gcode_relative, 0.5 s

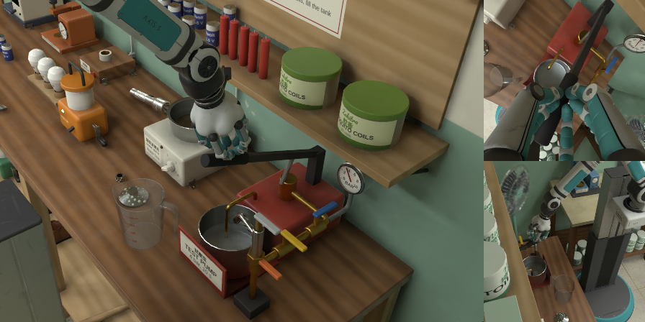R 62 -597 354, 0 -36 -93, -95 29 -11, 15, tips 0 -16 146, 15 -5 147, 10 13 146, -4 14 145, -13 -7 146. Camera -654 19 1076, 58 -53 -63, -64 -76 5

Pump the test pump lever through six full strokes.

G91 G1 X0.1 Y24.3 Z-105.3 A1.9 B-0.2 C0.0 S18.6
M100 (ring) -4.0 0.5 2.1
M100 (little) -2.4 3.0 0.9
